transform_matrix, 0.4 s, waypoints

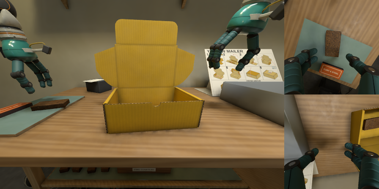R 518 -278 170, 14 10 -98, -2 99 10, 67, tips 0 -43 145, 12 42 147, -12 42 147. L 542 383 96, 7 -12 -99, -94 -35 -2, 74, tips 0 46 146, 12 -45 147, -12 -45 147. Base. Head 0 17. Camera 196 0 169, 96 0 -30, 0 -100 0
right matrix: -0.990 -0.016 0.141 0.518 -0.002 0.995 0.102 -0.278 -0.142 0.101 -0.985 0.170; gripper: 0.067; thumb: 0.000 -0.043 0.145; index: 0.012 0.042 0.147; middle: -0.012 0.042 0.147
left matrix: 0.340 -0.938 0.071 0.542 -0.930 -0.347 -0.123 0.383 0.140 -0.024 -0.990 0.096; gripper: 0.074; thumb: 0.000 0.046 0.146; index: 0.012 -0.045 0.147; middle: -0.012 -0.045 0.147
base: 0.000 0.000 0.000
head: -0.002 0.300

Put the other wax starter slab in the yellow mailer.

right matrix: -0.990 -0.016 0.141 0.517 -0.002 0.995 0.102 -0.278 -0.142 0.101 -0.985 0.170; gripper: 0.068; thumb: 0.000 -0.043 0.146
left matrix: 0.338 -0.939 0.067 0.541 -0.931 -0.344 -0.124 0.382 0.139 -0.020 -0.990 0.086; gripper: 0.080; thumb: 0.000 0.049 0.146; index: 0.012 -0.048 0.147; middle: -0.012 -0.048 0.147
